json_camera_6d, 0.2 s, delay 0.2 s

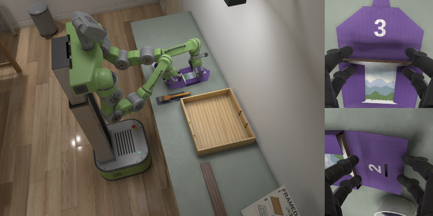R 78 -192 1860, 25 34 91, -92 38 11, 65, tips 18 -38 147, 18 43 147, -18 38 146, -18 -38 147. L 244 -261 1908, 19 54 82, 32 76 -57, 80, tips 18 48 147, 18 -48 147, -18 -48 147, -18 48 146. Base. Camera 1429, -7 -59 -80
{"right": {"position": [0.078, -0.192, 1.860], "rotation": [0.313, 0.859, -0.405, -0.917, 0.384, 0.106], "gripper": 0.065, "thumb": [0.018, -0.038, 0.147], "index": [0.018, 0.043, 0.147], "middle": [-0.018, 0.038, 0.146], "ring": [-0.018, -0.038, 0.147]}, "left": {"position": [0.244, -0.261, 1.908], "rotation": [0.929, -0.368, 0.031, 0.319, 0.757, -0.570], "gripper": 0.080, "thumb": [0.018, 0.048, 0.147], "index": [0.018, -0.048, 0.147], "middle": [-0.018, -0.048, 0.147], "ring": [-0.018, 0.048, 0.146]}, "base": [0.000, 0.000, 0.000]}

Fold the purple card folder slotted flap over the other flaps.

{"right": {"position": [0.091, -0.218, 1.834], "rotation": [0.313, 0.859, -0.404, -0.917, 0.385, 0.108], "gripper": 0.051, "thumb": [0.018, -0.038, 0.147], "index": [0.018, 0.032, 0.146], "middle": [-0.018, 0.038, 0.146], "ring": [-0.018, -0.038, 0.147]}, "left": {"position": [0.245, -0.257, 1.914], "rotation": [0.929, -0.370, 0.028, 0.316, 0.750, -0.581], "gripper": 0.080, "thumb": [0.018, 0.048, 0.147], "index": [0.018, -0.048, 0.147], "middle": [-0.018, -0.047, 0.147], "ring": [-0.018, 0.048, 0.147]}, "base": [0.000, 0.000, 0.000]}
